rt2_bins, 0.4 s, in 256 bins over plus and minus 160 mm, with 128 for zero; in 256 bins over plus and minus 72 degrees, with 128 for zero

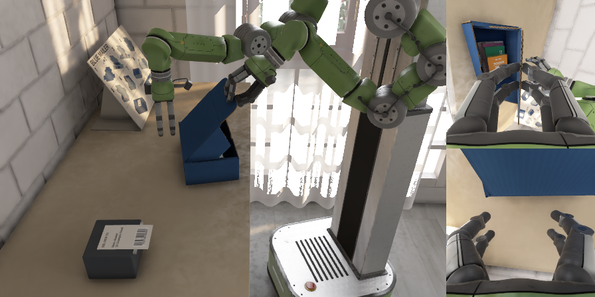R 626 -70 121, 1 -1 -100, 7 100 -1, 101, tips 19 -58 147, 18 59 147, -18 58 147, -18 -58 146. L 438 37 233, 74 -5 -67, 67 -4 74, 0, tips 18 7 146, 18 -7 146, -18 -8 146, -18 6 146. Base. Camera 696 1066 754, -18 -82 -55, -97 23 -2

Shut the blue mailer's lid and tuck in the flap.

0 124 167 92 128 130 128 51 128 128 128 128 128 128 128 128 128 128 128 128 127 130 121 125 85 130 255 128 128 128 128 128 128 128 128 128 128 128 128 128 128 128
